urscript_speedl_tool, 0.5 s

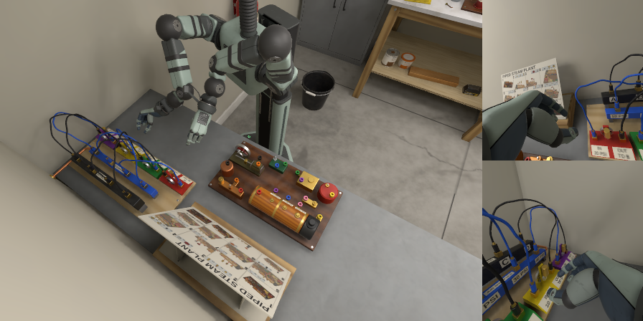R -465 855 682, -42 62 -66, -85 -1 53, 14, tips 12 21 104, 13 58 106, 6 37 62, -8 34 56. L -219 729 534, -52 84 -13, 0 15 99, 14, tips 12 -21 104, 13 -58 105, 5 -37 62, -8 -34 55. Base. Camera 994, -4 86 52, 100 5 0

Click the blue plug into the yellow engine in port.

speedl(in_tool([0.024, -0.003, 0.107, -0.20, -0.01, 0.15]), a=5) # right
rq_move(210) # right
set_thumb([0.000, 0.000, 0.000]) # right
set_index([0.000, 0.000, 0.000]) # right
set_middle([0.000, 0.000, 0.000]) # right
set_ring([0.000, 0.000, 0.000]) # right
speedl(in_tool([-0.001, 0.000, 0.000, 0.00, 0.00, 0.00]), a=5) # left
rq_move(212) # left
set_thumb([0.000, 0.000, 0.000]) # left
set_index([0.000, 0.000, 0.000]) # left
set_middle([0.000, 0.000, 0.000]) # left
set_ring([0.000, 0.000, 0.000]) # left
set_base([0.000, 0.000, 0.000])
